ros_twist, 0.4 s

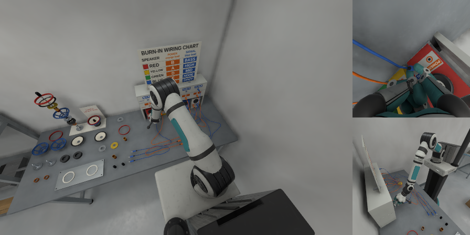R 703 132 47, 62 -1 -78, 76 -22 61, 24, tips 0 37 63, -17 12 77, 12 3 141, -8 6 141, 12 1 76. Base. Camera 14 163 918, 57 -20 -80, -33 -94 0

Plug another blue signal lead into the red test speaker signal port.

twist: {linear: {x: 0.026, y: -0.001, z: 0.003}, angular: {x: 0.00, y: 0.00, z: 0.00}}
gripper: {position: 0.009}
thumb: {thumb_x: 0.000, thumb_y: 0.000, thumb_z: 0.000}
index: {index_x: 0.000, index_y: 0.000, index_z: 0.000}
middle: {middle_x: 0.000, middle_y: 0.000, middle_z: 0.000}
ring: {ring_x: 0.000, ring_y: 0.000, ring_z: 0.000}
little: {little_x: 0.000, little_y: 0.000, little_z: 0.000}
cmd_vel: {linear: {x: 0.000, y: 0.000}, angular: {z: 0.000}}
